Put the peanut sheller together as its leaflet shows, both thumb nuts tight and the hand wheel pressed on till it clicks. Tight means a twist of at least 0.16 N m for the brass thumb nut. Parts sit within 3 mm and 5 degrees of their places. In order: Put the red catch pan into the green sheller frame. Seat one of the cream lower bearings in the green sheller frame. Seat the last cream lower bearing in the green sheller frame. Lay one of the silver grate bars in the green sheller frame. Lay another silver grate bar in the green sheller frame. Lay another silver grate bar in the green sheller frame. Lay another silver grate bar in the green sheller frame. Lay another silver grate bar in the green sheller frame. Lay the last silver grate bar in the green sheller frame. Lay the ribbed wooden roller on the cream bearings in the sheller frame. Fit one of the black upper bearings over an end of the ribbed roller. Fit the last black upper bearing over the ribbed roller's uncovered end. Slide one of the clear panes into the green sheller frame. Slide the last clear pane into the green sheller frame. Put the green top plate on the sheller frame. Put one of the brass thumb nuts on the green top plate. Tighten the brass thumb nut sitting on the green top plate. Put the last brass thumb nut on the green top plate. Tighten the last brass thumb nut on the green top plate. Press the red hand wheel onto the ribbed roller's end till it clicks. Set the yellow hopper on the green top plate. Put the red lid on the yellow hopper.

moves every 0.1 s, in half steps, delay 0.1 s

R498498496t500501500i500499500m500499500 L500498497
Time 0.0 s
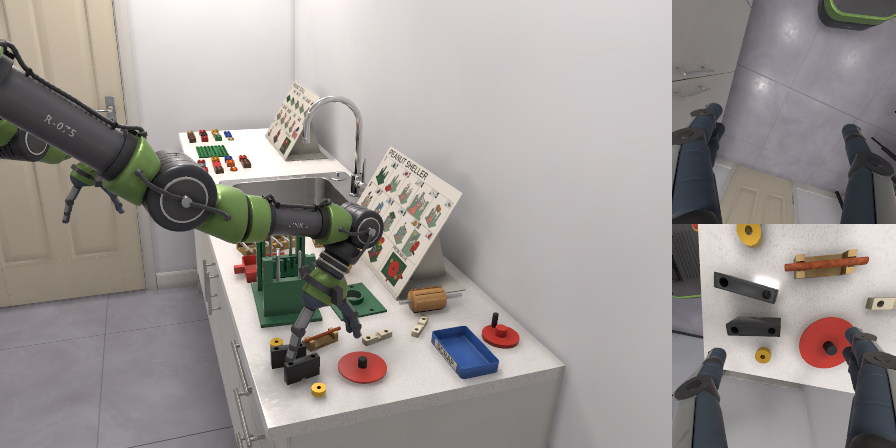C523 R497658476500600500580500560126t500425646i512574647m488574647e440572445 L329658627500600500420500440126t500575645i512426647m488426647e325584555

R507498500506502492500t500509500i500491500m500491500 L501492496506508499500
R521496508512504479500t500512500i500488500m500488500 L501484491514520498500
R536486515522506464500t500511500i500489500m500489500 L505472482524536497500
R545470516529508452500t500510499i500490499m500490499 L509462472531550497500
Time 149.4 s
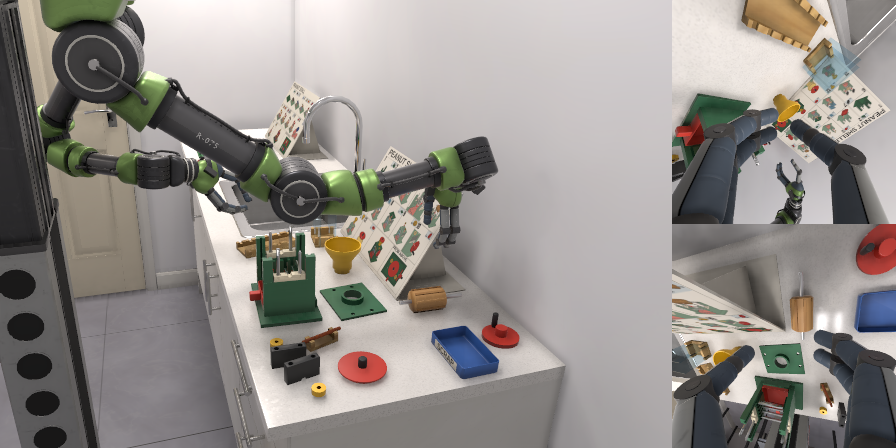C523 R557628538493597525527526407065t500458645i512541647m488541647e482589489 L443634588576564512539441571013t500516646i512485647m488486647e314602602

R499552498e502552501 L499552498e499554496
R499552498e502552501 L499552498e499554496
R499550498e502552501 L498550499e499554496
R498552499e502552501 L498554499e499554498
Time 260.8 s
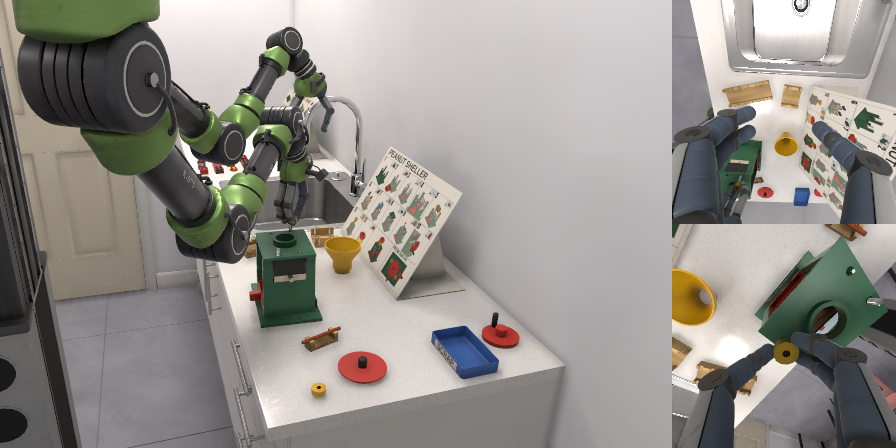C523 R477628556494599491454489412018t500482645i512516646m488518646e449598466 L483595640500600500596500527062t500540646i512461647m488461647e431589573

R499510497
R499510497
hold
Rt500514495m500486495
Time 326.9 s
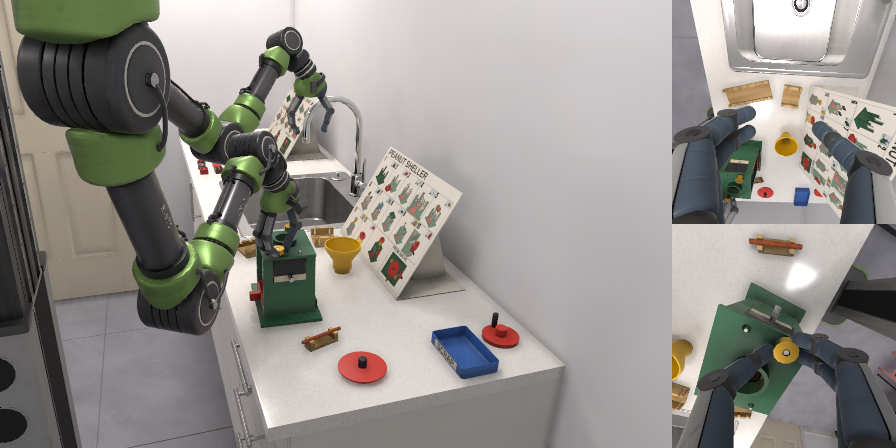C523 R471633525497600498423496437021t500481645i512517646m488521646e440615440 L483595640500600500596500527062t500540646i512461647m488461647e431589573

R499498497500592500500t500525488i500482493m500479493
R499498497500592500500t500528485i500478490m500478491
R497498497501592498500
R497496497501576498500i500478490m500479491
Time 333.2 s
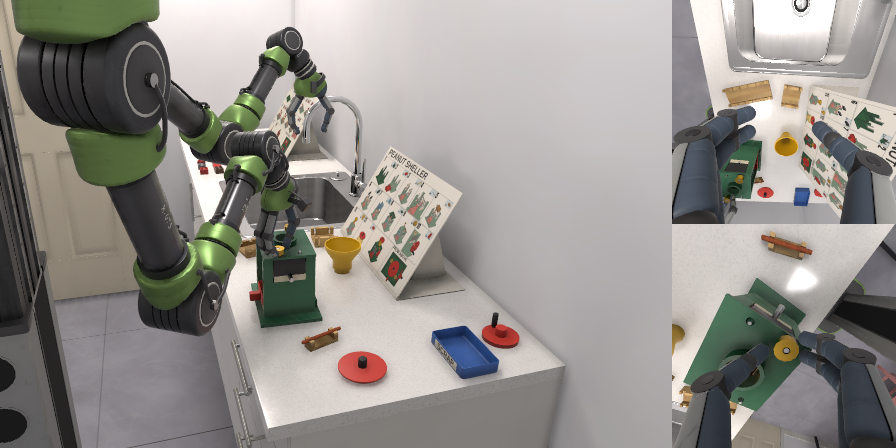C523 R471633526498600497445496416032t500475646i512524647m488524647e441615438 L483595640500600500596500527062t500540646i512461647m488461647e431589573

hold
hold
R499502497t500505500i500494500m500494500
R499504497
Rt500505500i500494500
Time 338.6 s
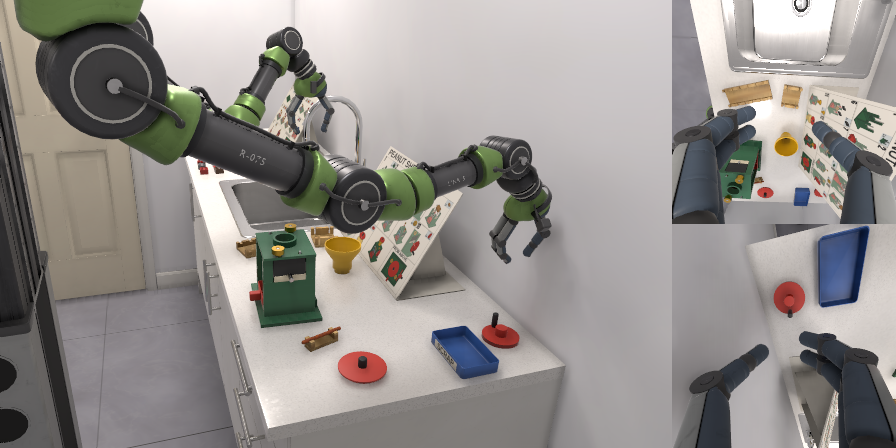C523 R594625511502598518403506478034t500474645i512525646m488525647e502574451 L483595640500600500596500527062t500540646i512461647m488461647e431589573

hold
hold
hold
R495498496
hold
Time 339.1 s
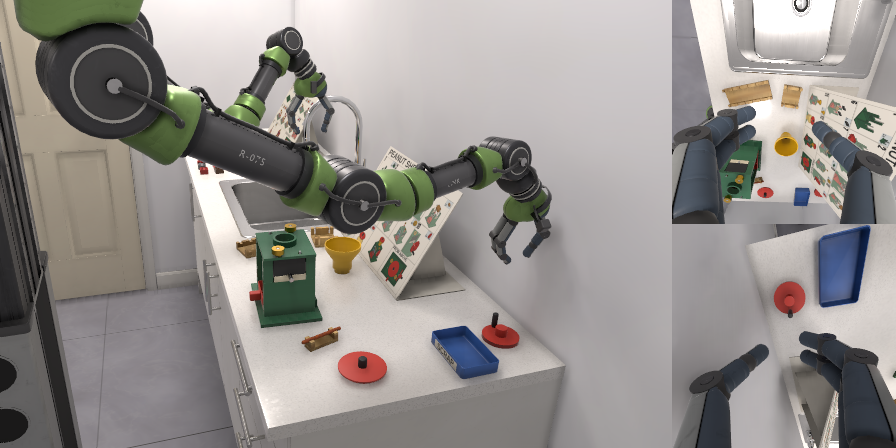C523 R594626511502598518403506478034t500474645i512525646m488525647e502574450 L483595640500600500596500527062t500540646i512461647m488461647e431589573

hold
hold
hold
R499500497 L499500496
R499510497e503506503 L499510497e504510501
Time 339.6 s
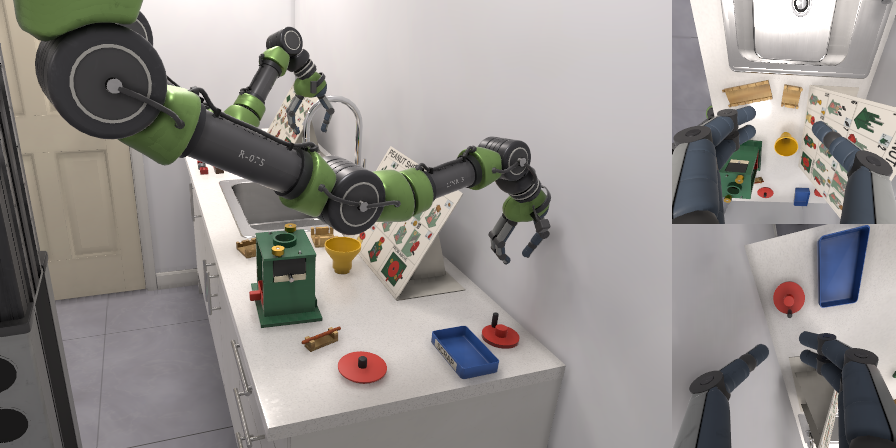C523 R594626511502598518403506478034t500474645i512525646m488525647e501574450 L483595640500600500596500527062t500540646i512461647m488461647e431589573

R497524497e503522503 L497524497e504524501
R497542497e501540503 L497542497e503540503
R497556497e503548503 L499554497e502552501
R499568497e504552501 L499568496e501560498
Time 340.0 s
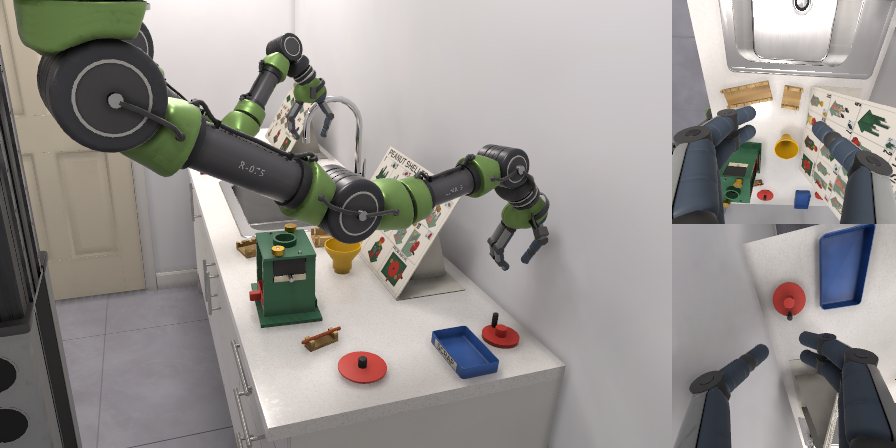C523 R594632511502598518403506478034t500474645i512525646m488525647e501580451 L483601640500600500596500527062t500540646i512461647m488461647e431595573

R497568497e504552501 L499568496e501562498
R497562495e504552501 L499562496e501558498
R497556495e504550501 L499554497e502554501
R497554495e504550501 L497554497e502554501
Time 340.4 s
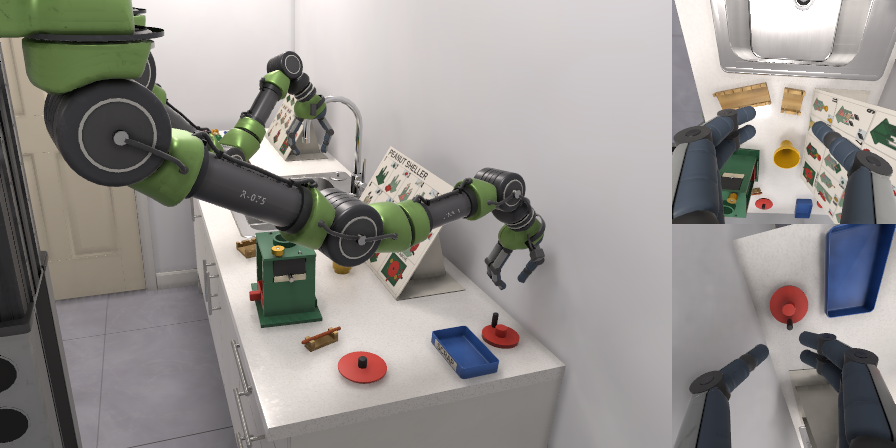C523 R594643511502598518403506478034t500474645i512525646m488525647e501590450 L483612640500600500596500527062t500540646i512461647m488461647e430605573

R497554497e503550503 L497552497e503552503
R497556497e503550503 L499556497e502554501
R499554497e503548503 L499554497e504552501
R499554497e503548503 L499554497e504552501
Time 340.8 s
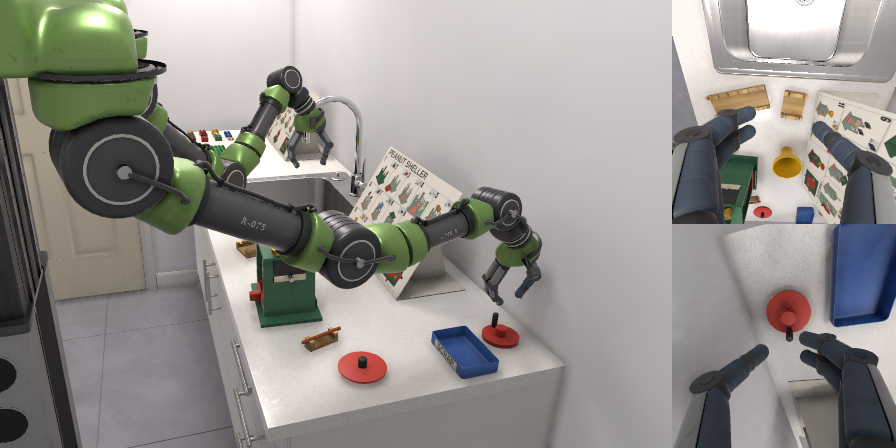C523 R594653511502598518403506478034t500474645i512525646m488525647e501600450 L483622640500600500596500527062t500540646i512461647m488461647e430615573

R499550497e503550503 L499550496e503552503
R497542497e504550501 L499540496e505548506
R497526497e504536501 L499526496e505534506
Re504516501
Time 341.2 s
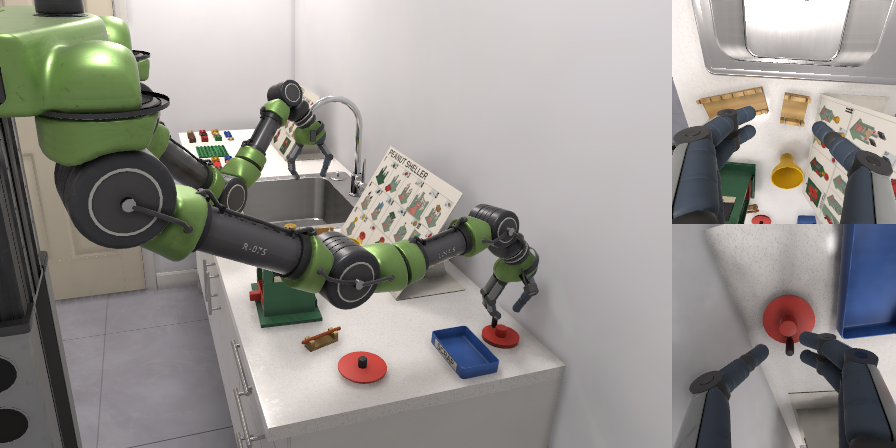C523 R594660511502598518403506478034t500474645i512525646m488525647e501609451 L483629640500600500596500528062t500540646i512461647m488461647e431623573

hold
L497500497
hold
hold
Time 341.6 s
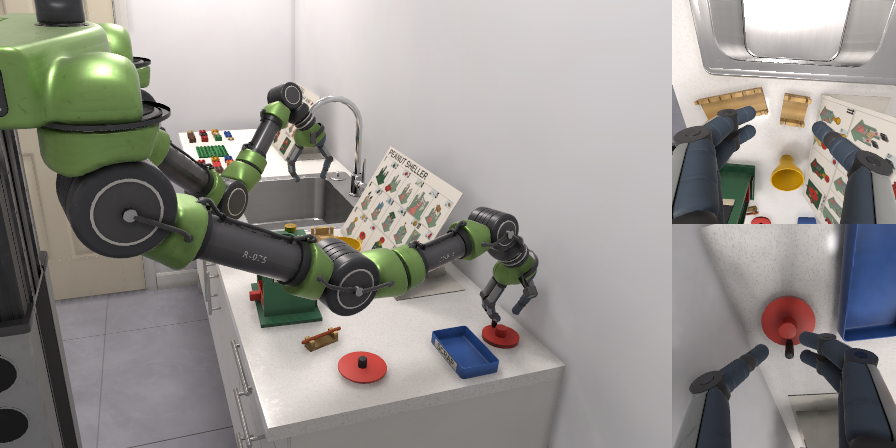C523 R594661511502598518403506478034t500474645i512525646m488525647e502610451 L483630640500600500596500527062t500540646i512461647m488461647e431624574

hold
R497524495
R496548492501500498500
R496562492
R496556492
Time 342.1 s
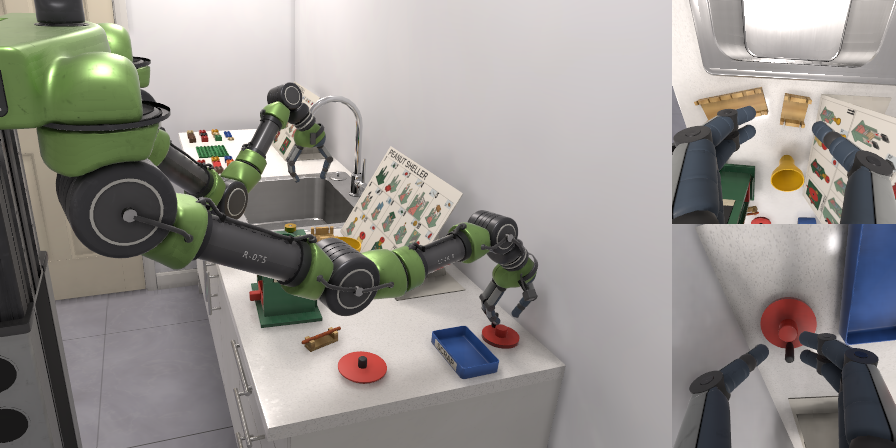C523 R594665510503598518403507478034t500474645i512525646m488525647e501610450 L483630640500600500596500527062t500540646i512461647m488461647e431624574

R497536495
hold
R497506497
hold
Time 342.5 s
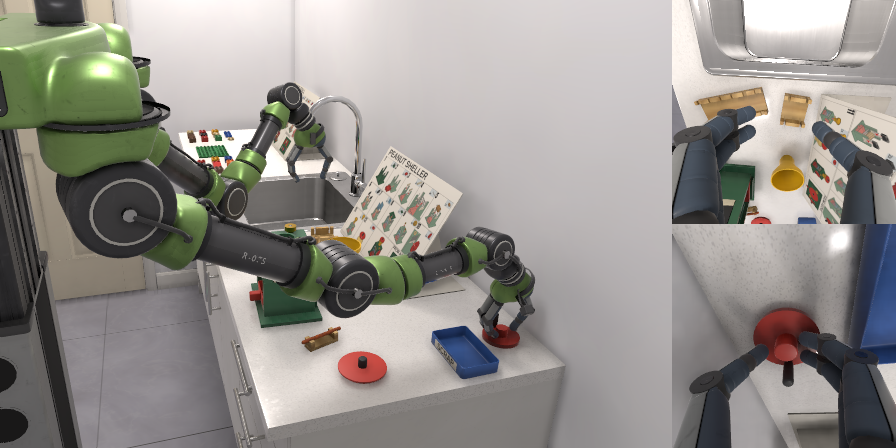C523 R594671510503598518403507478033t500474645i512524646m488525647e501610450 L483630640500600500596500527062t500540646i512461647m488461647e431624574

hold
R499506497t500504500i500498501m500495500
R499508497i500497501
Rt500505500m500494500
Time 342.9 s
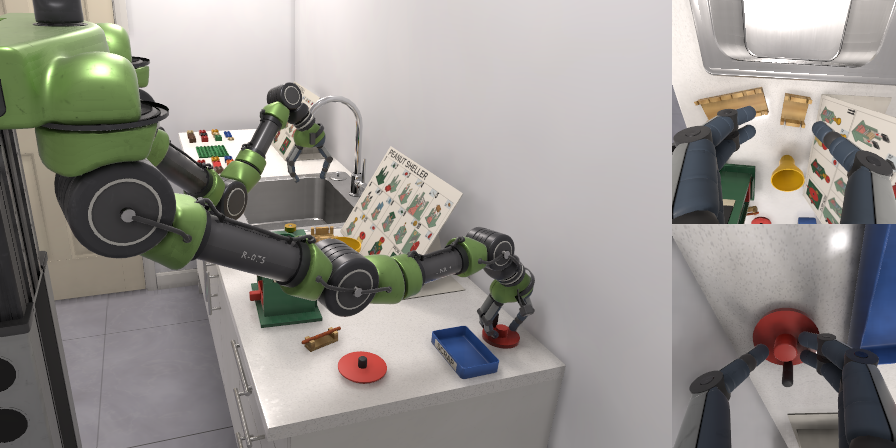C523 R594671510503598518403507478030t500476645i512523646m488523647e502609450 L483630640500600500596500527062t500540646i512461647m488461647e431624574

Rt500504500i500497501m500494500
Rt500499500i500497501m500494500
Rt500499500m500494500
Ri500496501m500494500
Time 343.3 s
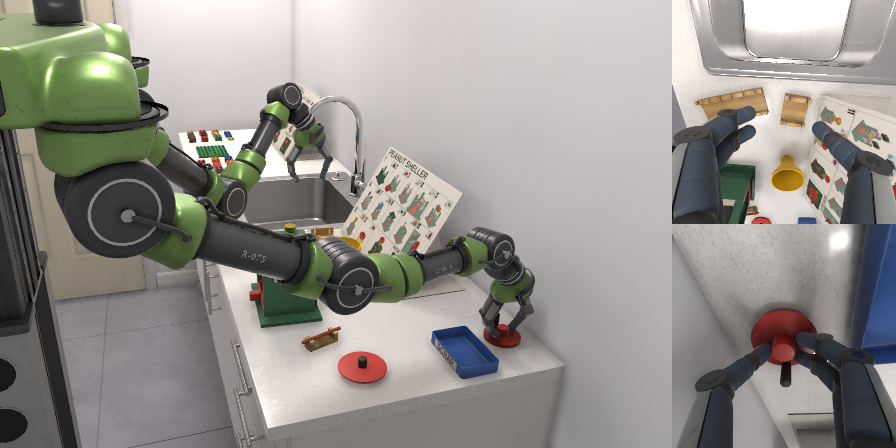C523 R594671510503598518403507478024t500478646i512521646m488517647e502609451 L483630640500600500596500527062t500540646i512461647m488461647e431624574

Rm500494500
Ri500496501m500497500
Rm500500499
R497498495502502501500i500496500m500500499
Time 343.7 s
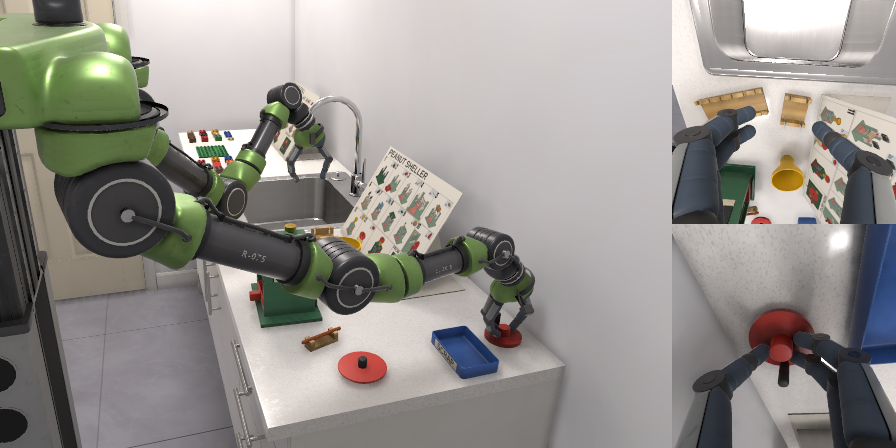C523 R594671510503598518403507478023t500476646i512518646m488512647e502609451 L483630640500600500596500527062t500540646i512461647m488461647e431624574

R495492494i500496500
R495490494t500501500i500495501
R497490497
R497490497i500495500
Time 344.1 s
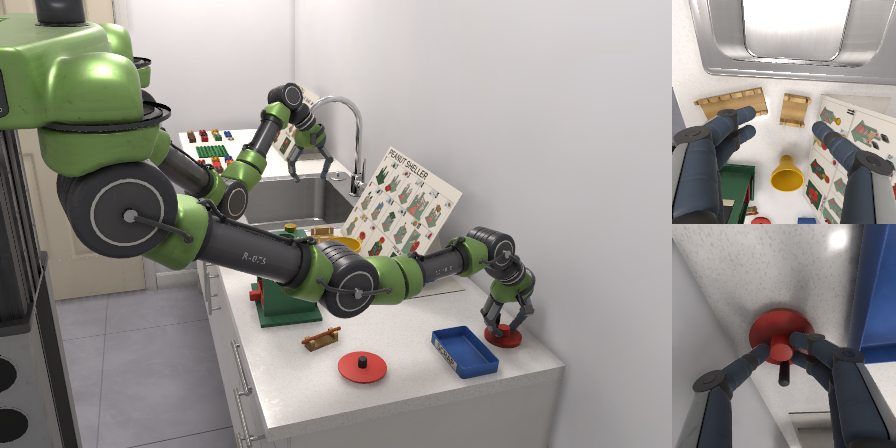C523 R594670510503598519403507479021t500476646i512514647m488513647e501611450 L483630640500600500596500527062t500540646i512461647m488461647e431624574

hold
Rt500515495i500489495m500490496
Rt500527488i500482491m500481491
Rt500533483i500476487m500476488
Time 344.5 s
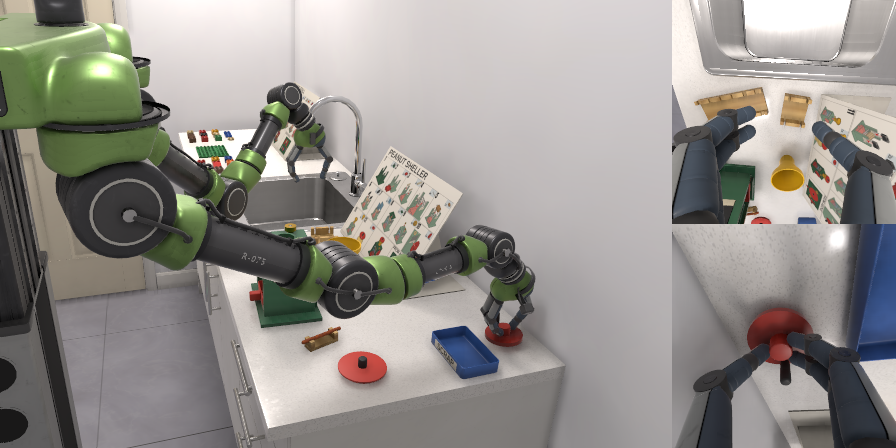C523 R594670510503598519403507479016t500479645i512512647m488512646e501611450 L483630640500600500596500528062t500540646i512461647m488461647e431624574

Rt500528486i500477488m500478489
R499496497t500523490i500480490m500481491
hold
hold
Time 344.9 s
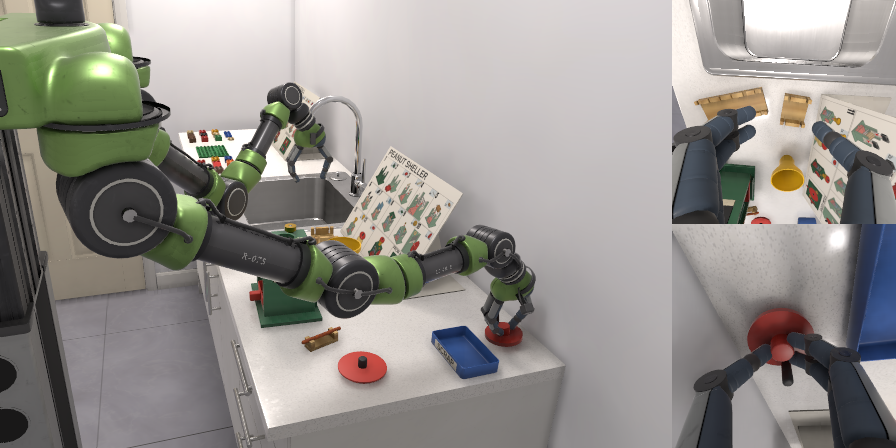C523 R594670510503598519403507479015t500480644i512512647m488512646e501610450 L483630640500600500596500527062t500540646i512461647m488461647e431624574

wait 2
R497492497e503484503 L499492497e502490501
R497482497e503474503 L499482497e502480501
R497468497e503462503 L499468497e502468501
R497456495e504450501 L497456497e502456501
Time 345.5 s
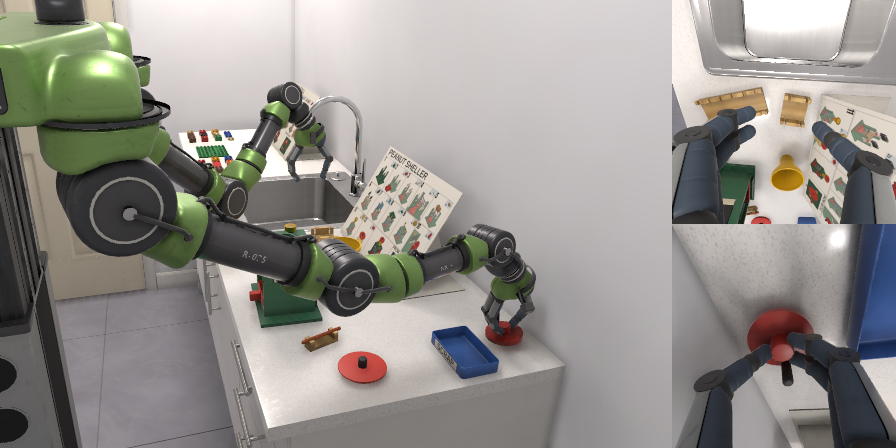C523 R594669510503598519403507479015t500480644i512512647m488512646e501609450 L483629640500600500596500527062t500540646i512461647m488461647e431623574

R497442495e504442501 L497444495e503446503
R497430495t500526488i500477488m500478489e504438501 L497432495e505438506
R497430497t500529485i500474486m500475487e503438503 L499430496e505436506
R497436497t500530484i500473485m500474486e503438503 L499436497e505438504
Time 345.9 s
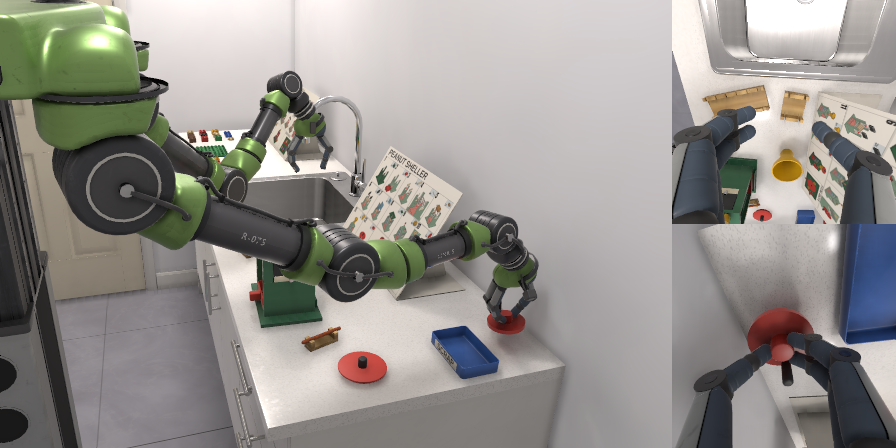C523 R594660510503598519403507479015t500480644i512512647m488512646e501602450 L483621640500600500596500527062t500540646i512461647m488461647e431615574

R497442497t500532483i500472484m500473485e503438503 L499442497e503442503
R497446497e505438504 L499446497e502444501
R497444497e505438504 L499444497e502444501
R497446497e505438504 L499446497e502444501
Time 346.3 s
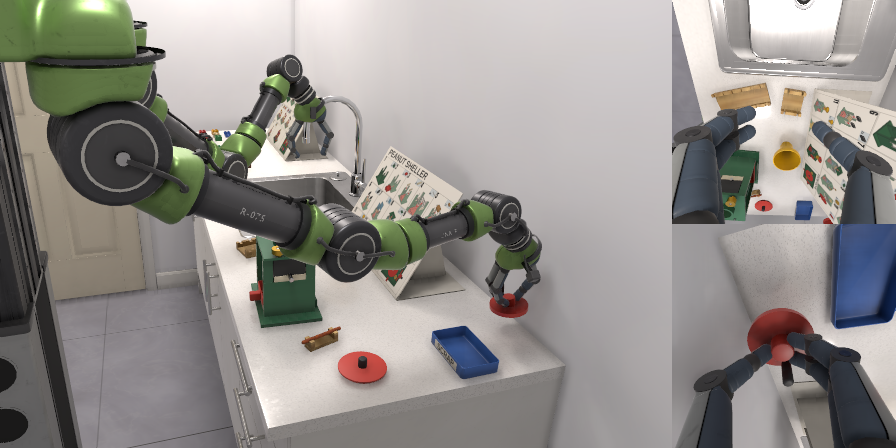C523 R594650510503598519403507479015t500480644i512512646m488512646e501593450 L483611640500600500596500527062t500540646i512461647m488461647e431606574

R497442495e503438503 L497444495e502444501
R497444495e505436504 L497446495e502444501
R497444495e505436504 L497444495e502442501
R497444497e505436504 L499444497e504442501
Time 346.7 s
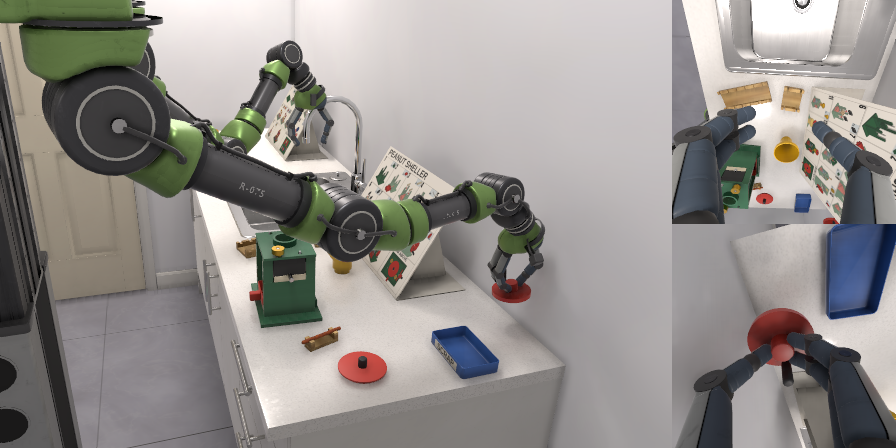C523 R594640510503598519403507479015t500480644i512512646m488512646e501582450 L483601640500600500596500527062t500540646i512461647m488461647e431595574

R497442497e505436504 L499442497e503442503
R497444497e505436504 L499444497e504442501
R497442497e505436504 L499442497e504442501
R497444497e505436504 L499444497e502442501
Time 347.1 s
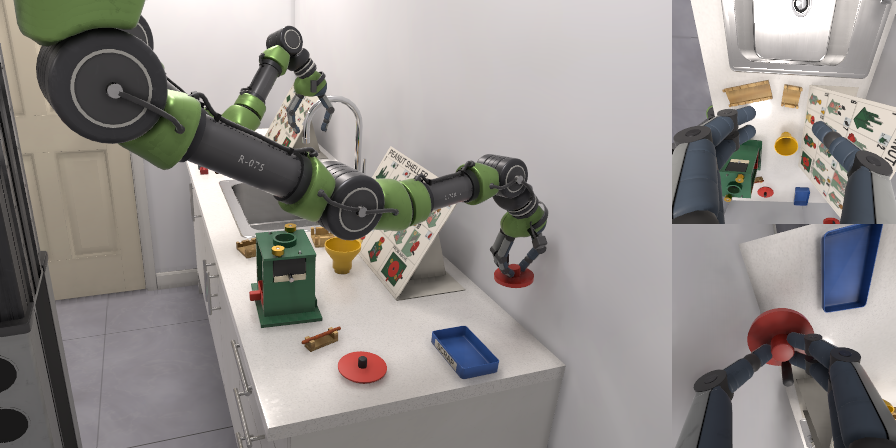C523 R594633510503598519403507479015t500480644i512512646m488512646e501575450 L483593640500600500596500527062t500540646i512461647m488461647e431588574

R497444495e505436504 L497444495e502442501
R497442495e505436504 L497444495e502442501
R497446495e505436504 L497446495e502444501
R497454497e505436504 L499454497e501448498
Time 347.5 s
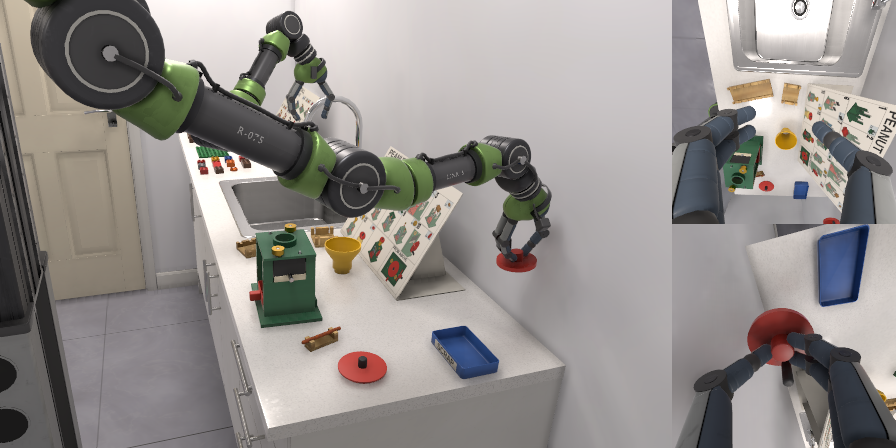C523 R594623510503598519403507479015t500480644i512512646m488512646e501564450 L483583640500600500596500527062t500540646i512461647m488461647e431577574

R497468497e505446504 L499466497e501460498
R497480497e505464504
hold
Rt500531484
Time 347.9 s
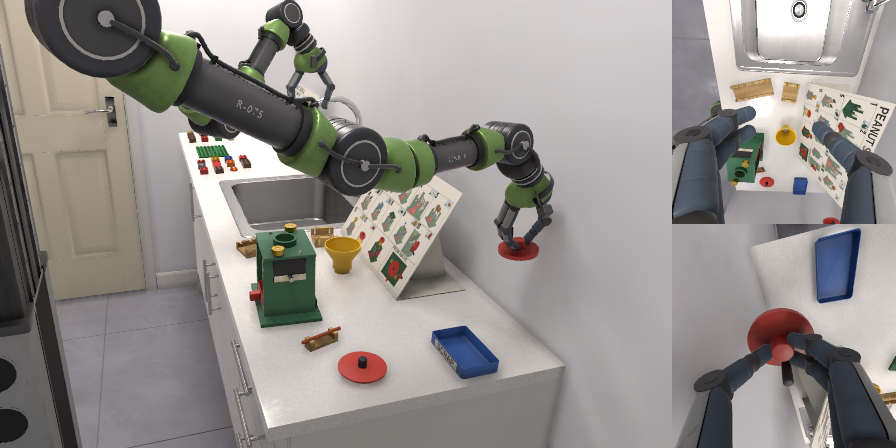C523 R594618510503598519403507479015t500480644i512512646m488512646e501559450 L483578640500600500596500528062t500540646i512461647m488461647e431573573

hold
hold
hold
R489494495507518504500
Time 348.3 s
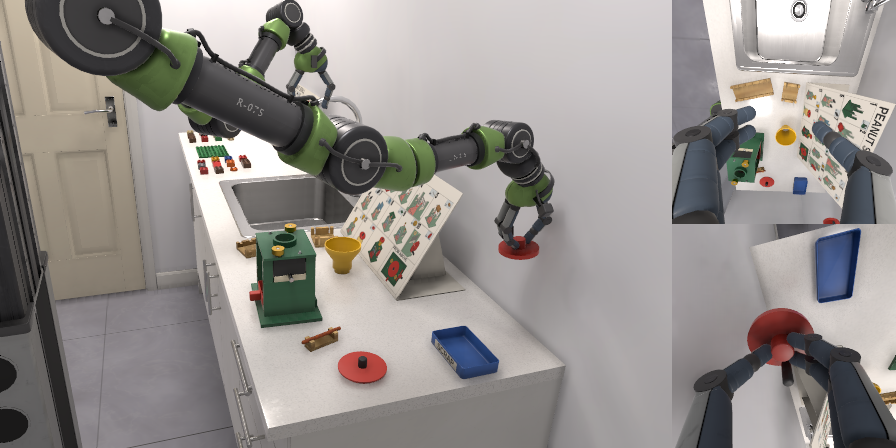C523 R594618510503598519403507479015t500480644i512512646m488511646e501559450 L483578640500600500596500527062t500540646i512461647m488461647e431572574

R477492493515538513500
R457496491525560522500
R435502488529572528500
R414510488531580535500
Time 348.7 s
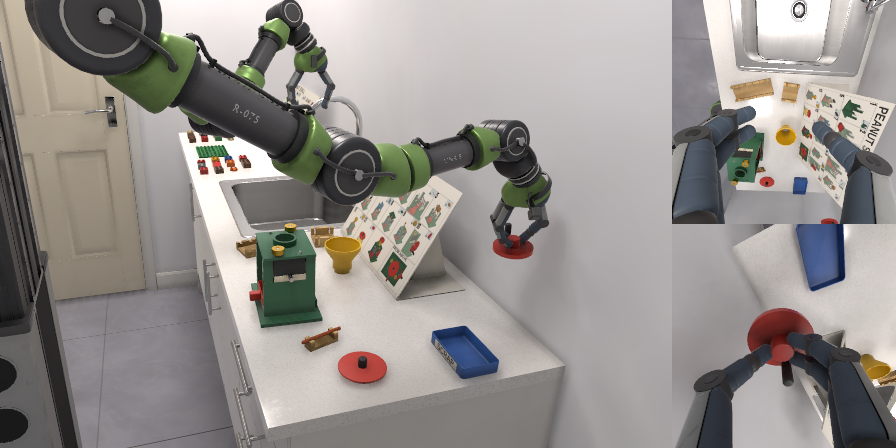C523 R589617510500596529400498506015t500480644i512512646m488511646e497565448 L483578640500600500596500527062t500540646i512461647m488461647e431572574

R399518488532582539500
R389524487530580545500
R381528486529578549500
R372532488527576554500
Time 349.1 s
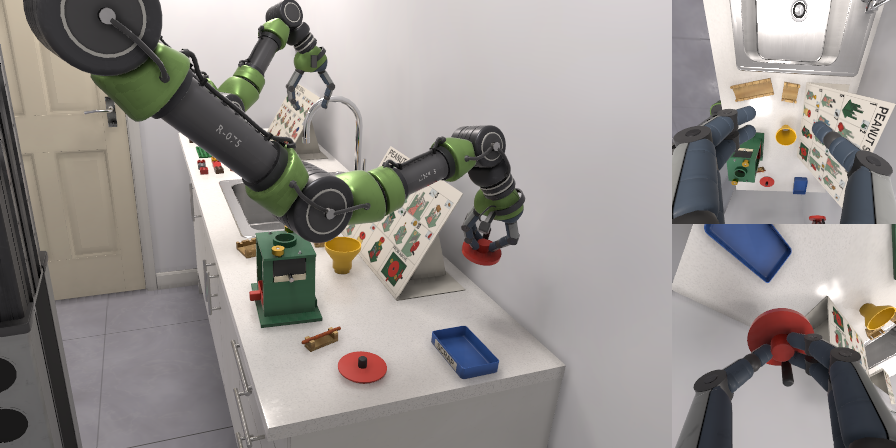C523 R574620509496589545413475543015t500480644i512512646m488511646e489575445 L483578640500600500596500527062t500540646i512461647m488461647e431572574

R368534488526576558500
R363538489527572563500
R361540489526570565500
R361542489525566568500
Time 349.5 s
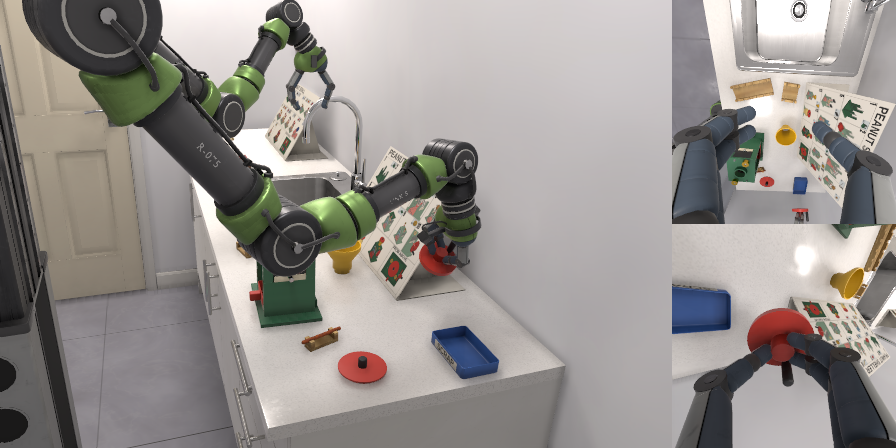C523 R550627508492577563457441568015t500480644i512512646m488511646e475589437 L483578640500600500596500527062t500540646i512461647m488461647e431572574

R359542488524562572500
R359542490525558575500
R359542490524556579500
R361544490523552580500
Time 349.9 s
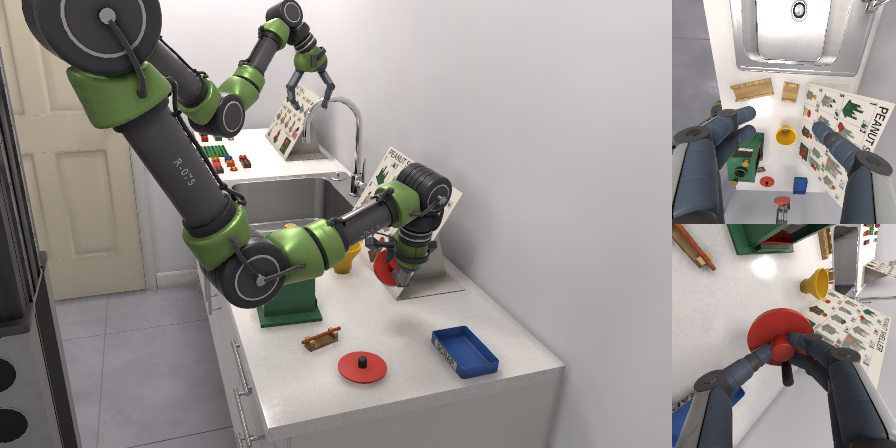C523 R530633507489565575502425566015t500480644i512512646m488511646e466595430 L483578640500600500596500527062t500540646i512461647m488461647e431572574

R363544491522550584500
R366544494522546586500
R370542495521542588500
R375542497520538590500t500530485i500471483m500472484
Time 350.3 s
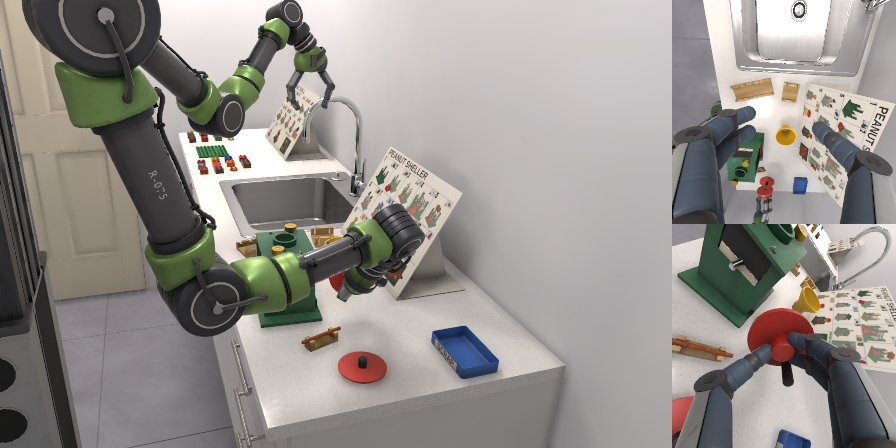C523 R505641507485548587559434547015t500480644i512512646m488511646e451602419 L483578640500600500596500527062t500540646i512461647m488461647e431572574

R383540499522534591500
R393538500522530593500
R407534503520526590500
R431528506516522583500
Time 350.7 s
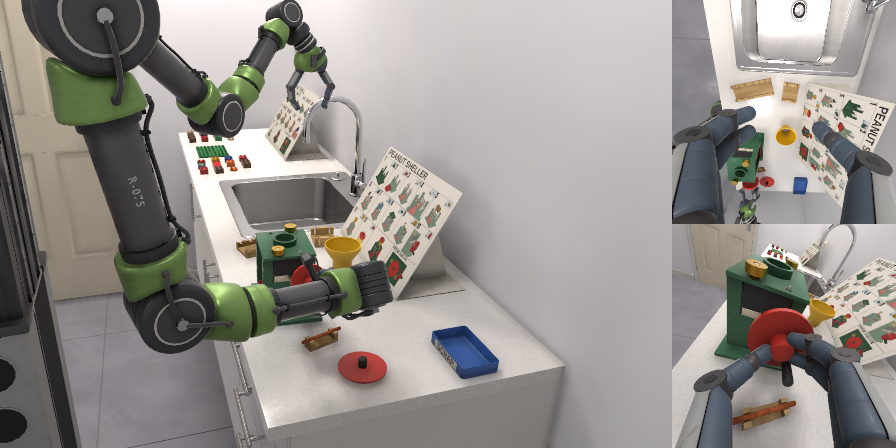C523 R488646507482531593589464529014t500480644i512512646m488511646e443603415 L483578640500600500596500527062t500540646i512461647m488461647e431572574

R454520507514516569500
R475512505509510547500t500528487i500473485m500474486
R489504501505504525500t500523491i500477488m500478489
R494500498t500521492i500479489m500480490
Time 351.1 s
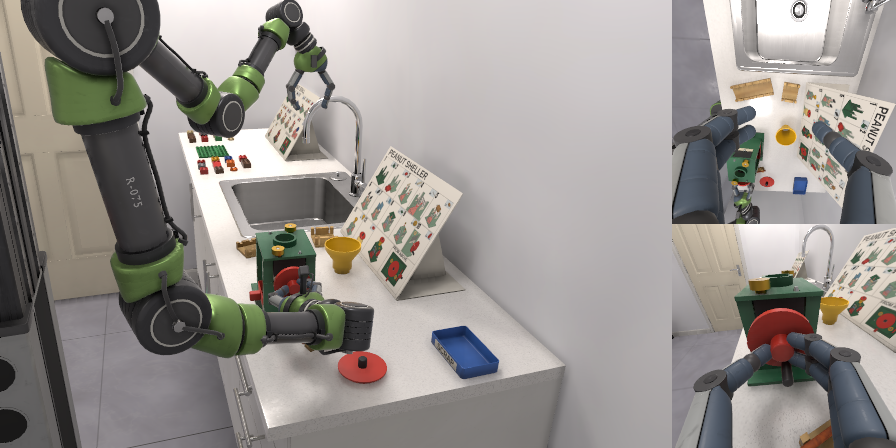C523 R481649509482518597598498519015t500480644i512511646m488511646e443603414 L483578640500600500596500527062t500540646i512461647m488461647e431572574

hold
hold
hold
hold
R499500497
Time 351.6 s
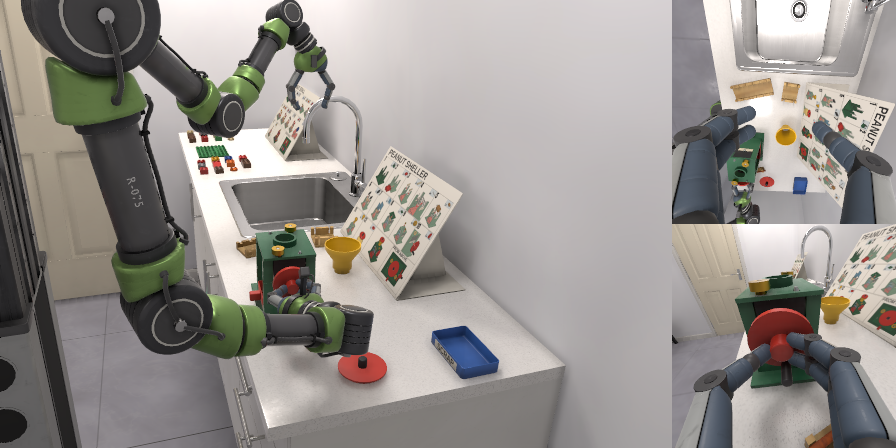C523 R480649509481517597598499519015t500479645i512511646m488511646e443603414 L483578640500600500596500527062t500540646i512461647m488461647e431572574

hold
R498500499
hold
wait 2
R503498505489496507500
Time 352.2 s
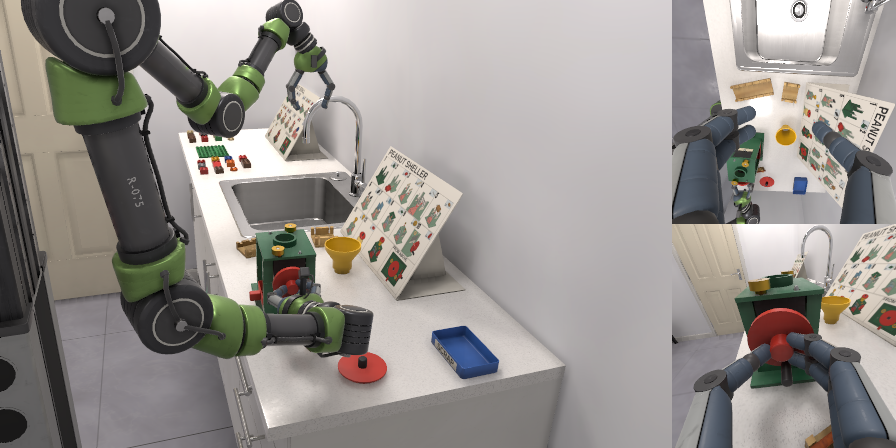C523 R480650509481517597598499519015t500479645i512511646m488511646e443603415 L483578640500600500596500527062t500540646i512461647m488461647e431572574

R505498512481492513500
R503498518482492511500
R500498519489496507500
R495498515
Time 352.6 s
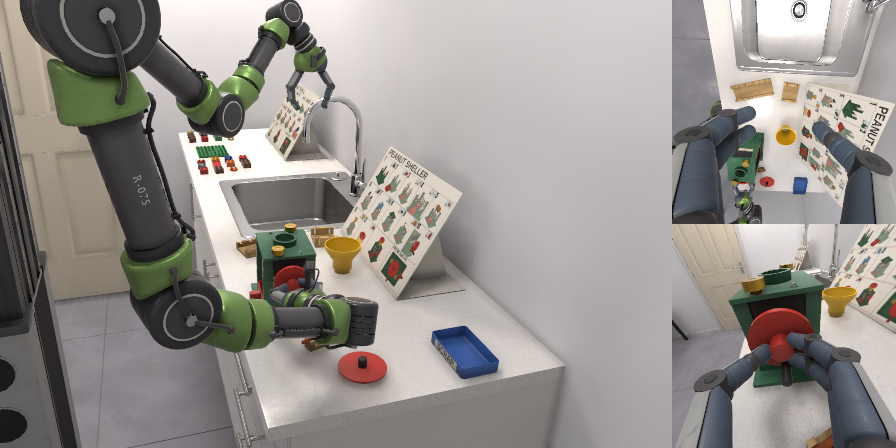C523 R481650512477524594597507522015t500479645i512511646m488511645e446603417 L483578640500600500596500527062t500540646i512461647m488461647e431572574

R496498513
R495498511
R494498513t500526489i500477488m500478489
Rt500529486i500475486m500476487
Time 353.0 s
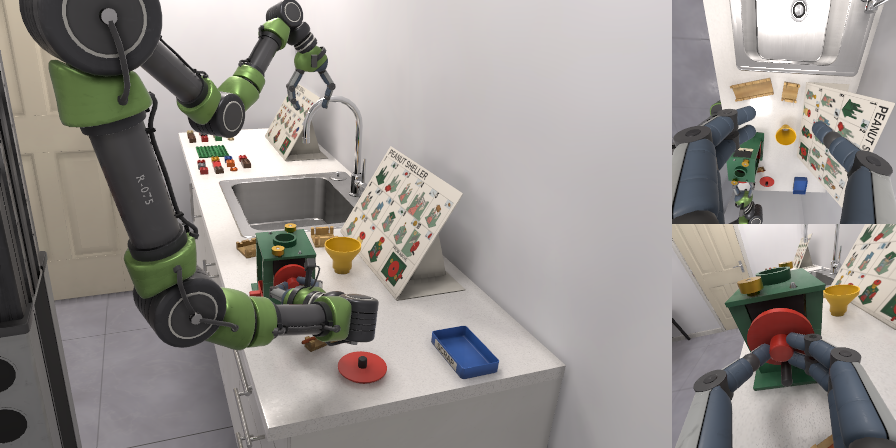C523 R480650513477525594597507522015t500479645i512511646m488511645e446602418 L483578639500600500596500527062t500540646i512461647m488461647e431572574

Rt500532484i500472485m500473486
Rm500473485
Ri500473485
hold
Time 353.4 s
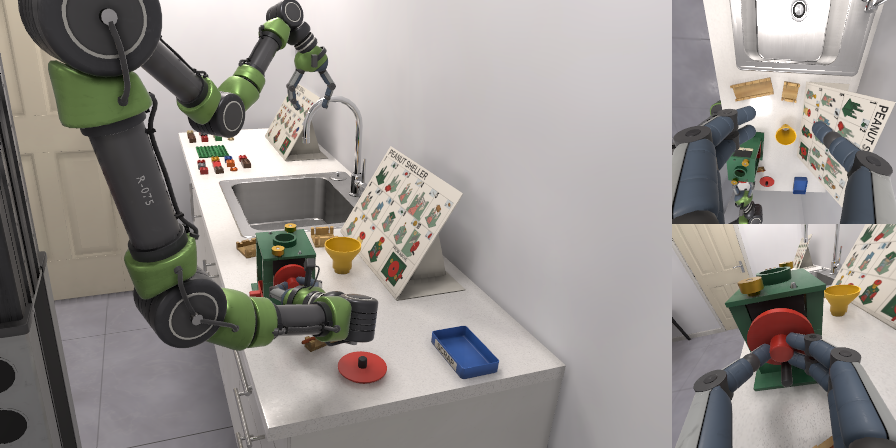C523 R480650513477525594597508522015t500479644i512511645m488511645e446602418 L483578639500600500596500527062t500540646i512461647m488461647e431572574

hold
R500498500
R503498490
R503498482
R503498476
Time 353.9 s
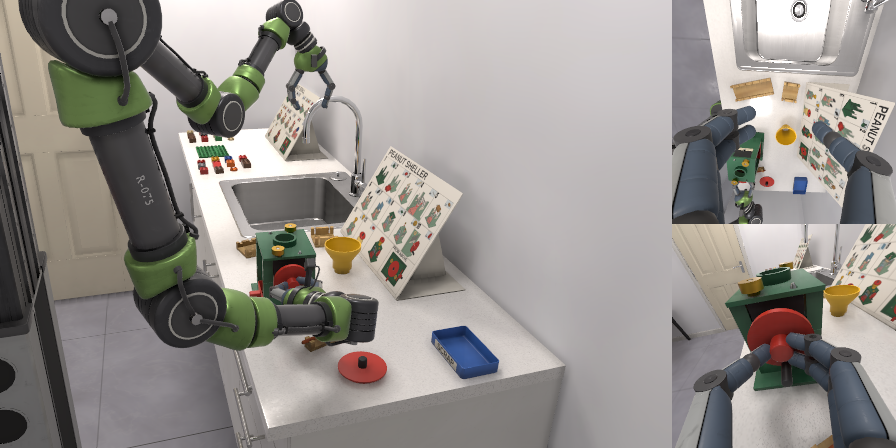C523 R481650512477525594597507522015t500479645i512511646m488511645e446603418 L483578640500600500596500528062t500540646i512461647m488461647e431572574

R503498478
hold
hold
R499498496
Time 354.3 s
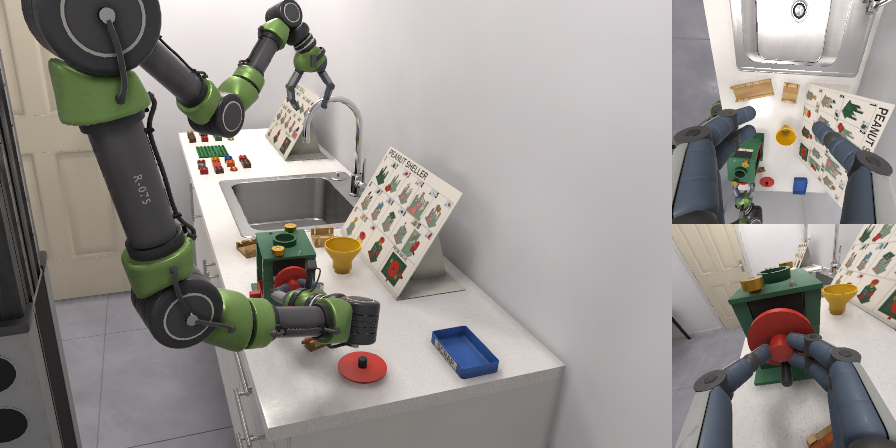C523 R481650510477525594597507522015t500479645i512511646m488511645e446603417 L483578640500600500596500528062t500540646i512461647m488461647e431572574

hold
hold
R497498503500498500500
R495498509499498502500
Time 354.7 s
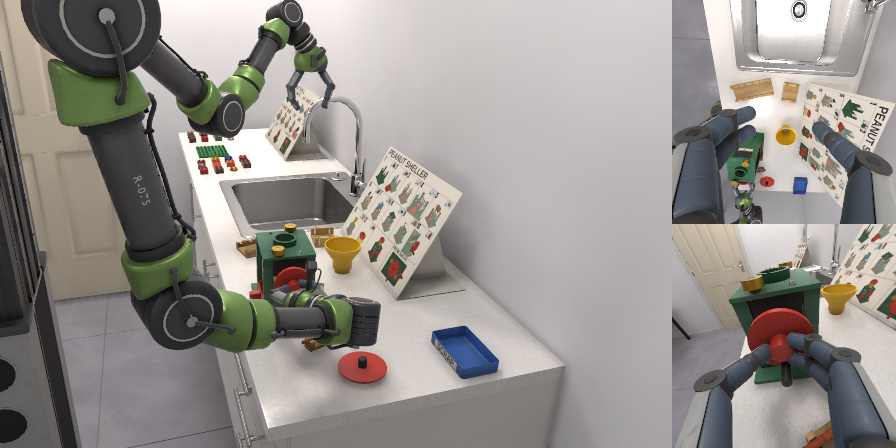C523 R481650510477525594597507522015t500479645i512511646m488511645e446603417 L483578640500600500596500527062t500540646i512461647m488461647e431572574

R496498513
R495498515
R496498513
R494498513
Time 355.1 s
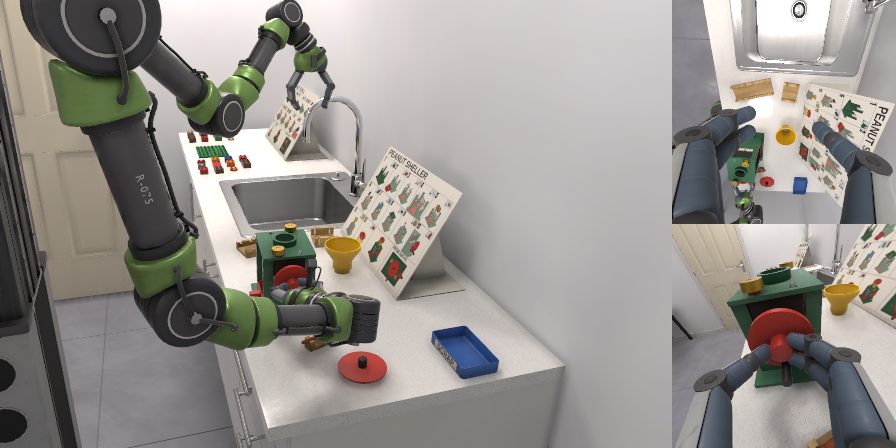C523 R481650512476525594597508523015t500479645i512511646m488511645e447602418 L483578640500600500596500528062t500540646i512461647m488461647e431572574

R495498511
R495500511
hold
hold
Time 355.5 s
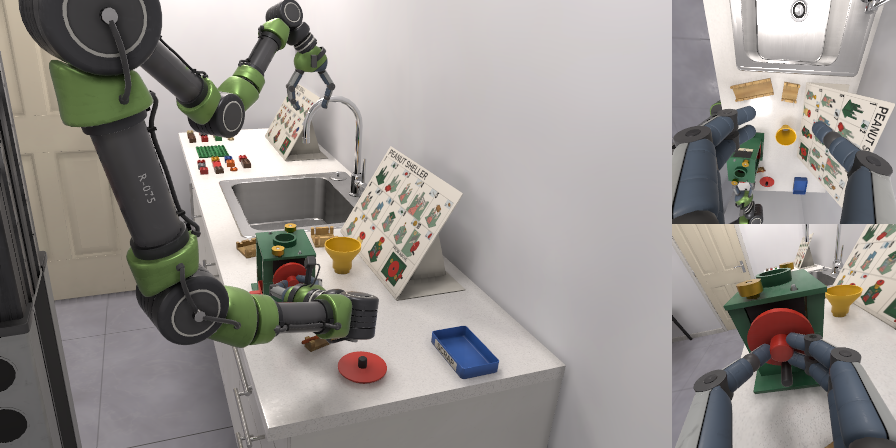C523 R480650514476525594597508523015t500479645i512511646m488511645e447602419 L483578640500600500596500527062t500540646i512461647m488461647e431572574

hold
hold
R496500505
R495500511
R493498515
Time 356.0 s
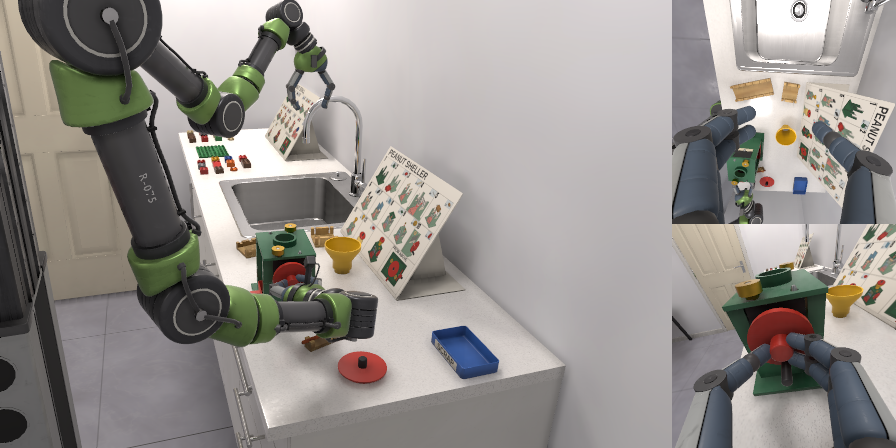C523 R480650515476525594597508523015t500479645i512511645m488511645e448602419 L483578640500600500596500527062t500540646i512461647m488461647e431572574

R493498515
R494498519
R493498523
R492498527
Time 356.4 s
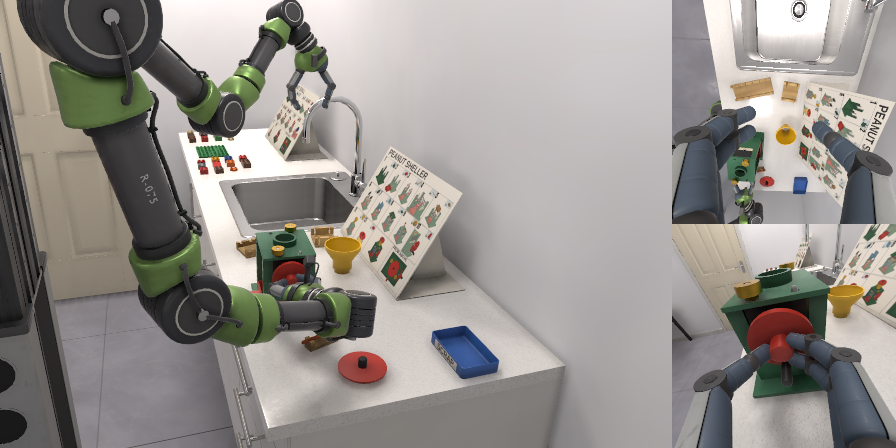C523 R480650516476525594597508523014t500479644i512511645m488511645e448602420 L484578639500600500596500527062t500540646i512461647m488461647e431572574

R491498529t500533482i500474487m500475487
R491498529
R492498527
R495498517
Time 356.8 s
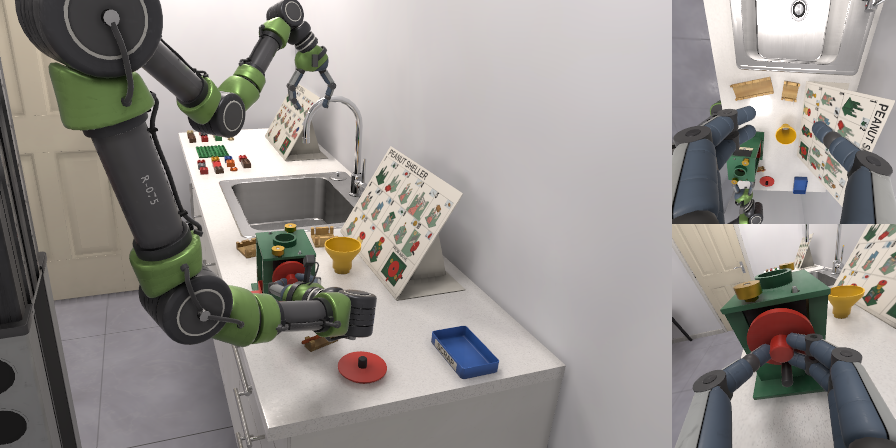C523 R480650516476524594597509523014t500480644i512511645m488511645e448602420 L484577638500600501596500527062t500540646i512461647m488461647e431572573

R498498508
R498498499
R500500494
R501500490
